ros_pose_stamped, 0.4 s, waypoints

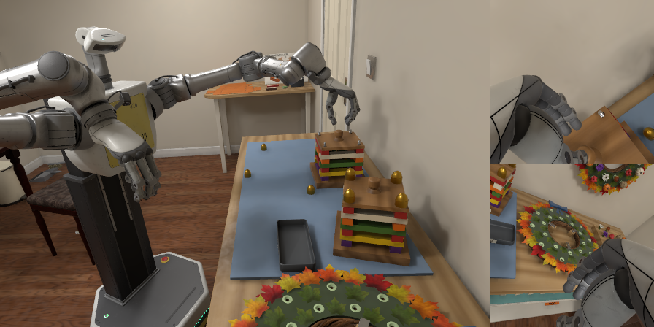R 544 -341 260, 0 0 -100, 98 -17 0, 30, tips 15 28 134, 25 73 135, 7 74 135, -11 74 132. L 799 301 224, 0 0 -100, -92 -39 0, 27, tips 15 -30 134, 25 -72 135, 6 -75 135, -11 -75 131. Base. Camera 1020 -729 558, -46 78 -42, 88 47 -8
right_pose: {position: {x: 0.5439, y: -0.3412, z: 0.2603}, orientation: {x: 0.766, y: 0.642, z: -0.001, w: 0.002}}
right_gripper: {position: 0.0297}
right_thumb: {thumb_x: 0.0148, thumb_y: 0.0276, thumb_z: 0.1338}
right_index: {index_x: 0.0249, index_y: 0.0733, index_z: 0.1355}
right_middle: {middle_x: 0.0066, middle_y: 0.0736, middle_z: 0.1355}
right_ring: {ring_x: -0.0114, ring_y: 0.0743, ring_z: 0.1316}
left_pose: {position: {x: 0.7989, y: 0.3006, z: 0.2241}, orientation: {x: 0.833, y: -0.553, z: 0.000, w: 0.002}}
left_gripper: {position: 0.0271}
left_thumb: {thumb_x: 0.0152, thumb_y: -0.0302, thumb_z: 0.1337}
left_index: {index_x: 0.0247, index_y: -0.0723, index_z: 0.1351}
left_middle: {middle_x: 0.0064, middle_y: -0.0748, middle_z: 0.1352}
left_ring: {ring_x: -0.0114, ring_y: -0.0746, ring_z: 0.1314}
base: {forward: 0.0000, left: 0.0000, turn_left: 0.000}

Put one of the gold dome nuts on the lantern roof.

right_pose: {position: {x: 0.5441, y: -0.3420, z: 0.2599}, orientation: {x: 0.766, y: 0.642, z: -0.001, w: 0.002}}
right_gripper: {position: 0.0300}
right_thumb: {thumb_x: 0.0147, thumb_y: 0.0277, thumb_z: 0.1338}
right_index: {index_x: 0.0249, index_y: 0.0732, index_z: 0.1355}
left_pose: {position: {x: 0.8450, y: 0.2486, z: 0.2641}, orientation: {x: 0.796, y: -0.605, z: -0.027, w: -0.012}}
left_gripper: {position: 0.0303}
left_thumb: {thumb_x: 0.0146, thumb_y: -0.0275, thumb_z: 0.1342}
left_index: {index_x: 0.0252, index_y: -0.0736, index_z: 0.1356}
left_middle: {middle_x: 0.0061, middle_y: -0.0741, middle_z: 0.1352}
left_ring: {ring_x: -0.0109, ring_y: -0.0748, ring_z: 0.1314}
base: {forward: 0.0000, left: -0.0001, turn_left: 0.000}
